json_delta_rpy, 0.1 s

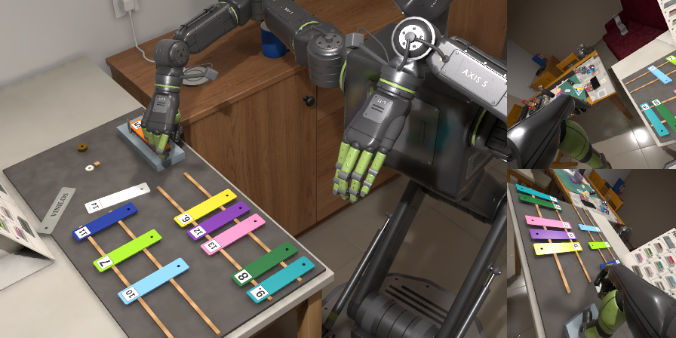R 316 -474 915, -1 -1 -100, 91 42 -1, 30, tips 16 16 107, 16 78 107, 6 43 74, -10 40 66, -21 39 60. L 365 92 1192, 0 0 -100, -100 0 0, 96, tips 15 12 123, 21 -106 124, 4 -106 125, -13 -107 122, -28 -104 102. Base. Camera 1088 570 1945, -53 -54 -65, -67 74 -6

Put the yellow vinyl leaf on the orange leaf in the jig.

{"right": {"position": {"x": 3.2, "y": 11.5, "z": 0.1}, "rotation": {"roll": 0.4, "pitch": 0.3, "yaw": 3.8}}}
